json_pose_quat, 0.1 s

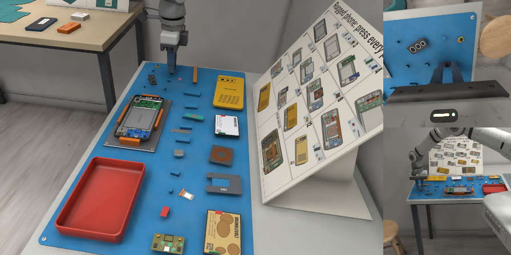R 595 441 23, 0 0 -100, 30 95 -1, 19. Camera 502 -311 407, 17 75 -64, 98 -18 5
{"arm": {"position": [0.595, 0.441, 0.023], "rotation": [0.001, -0.153, -0.988, 0.003], "gripper": 0.019}}

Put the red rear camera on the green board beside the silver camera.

{"arm": {"rotation": [0.002, -0.152, -0.988, 0.003]}}
